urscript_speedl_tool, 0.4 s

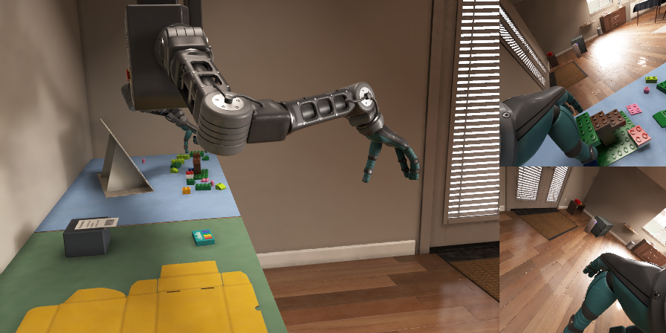R 334 314 1162, 0 100 0, 97 0 26, 96, tips 15 -12 123, 21 106 124, 4 106 125, -13 107 122. L -261 443 2189, 1 98 -19, -100 0 -7, 48, tips 15 -4 124, 17 -92 126, 6 -44 65, -10 -42 58. Base. Camera 1334, -1 23 97, 100 3 0

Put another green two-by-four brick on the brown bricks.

speedl(in_tool([0.000, 0.000, 0.000, 0.00, 0.00, 0.00]), a=5) # right
rq_move(0) # right
set_thumb([0.000, 0.000, 0.000]) # right
set_index([0.000, 0.000, 0.000]) # right
set_middle([0.000, 0.000, 0.000]) # right
set_ring([0.000, 0.000, 0.000]) # right
speedl(in_tool([-0.107, 0.092, -0.076, 0.13, -0.28, -0.95]), a=5) # left
rq_move(107) # left
set_thumb([0.000, 0.003, 0.000]) # left
set_index([-0.003, 0.003, -0.003]) # left
set_middle([0.000, 0.001, 0.015]) # left
set_ring([0.000, 0.002, 0.014]) # left
set_base([0.000, 0.000, 0.000])
